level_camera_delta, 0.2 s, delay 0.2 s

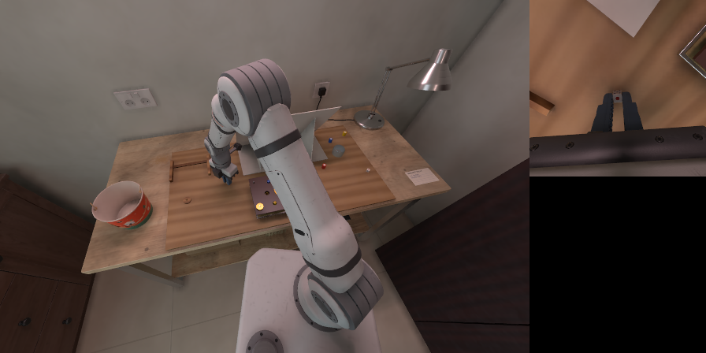R -162 688 476, 0 100 0, 81 0 -58, 12. Base. Head 5 54. Camera 1543, 0 81 59, 100 0 0

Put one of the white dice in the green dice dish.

R550461486500480500497 B500500500 E500500
